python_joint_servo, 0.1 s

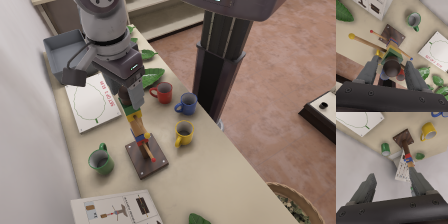R joints 31 28 28 129 -72 -46 -6, 375 -201 364, 50 50 -71, -70 71 1, 75. L joints -13 37 21 79 0 42 -164, 508 83 377, 1 0 -100, 5 -100 0, 60. Torso joints 992. Base. Camera 644 333 694, -42 -38 -82, -65 76 -2
right.servo_j([0.544, 0.487, 0.495, 2.247, -1.251, -0.808, -0.097])
right.gripper.move(0.075)
left.servo_j([-0.231, 0.644, 0.371, 1.385, -0.005, 0.733, -2.858])
left.gripper.move(0.060)
torso.move(0.992)
base.move(0.000, 0.000, 0.000)

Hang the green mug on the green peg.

right.servo_j([0.532, 0.482, 0.528, 2.218, -1.237, -0.810, -0.099])
right.gripper.move(0.093)
left.servo_j([-0.232, 0.665, 0.338, 1.410, -0.005, 0.720, -2.861])
torso.move(0.995)
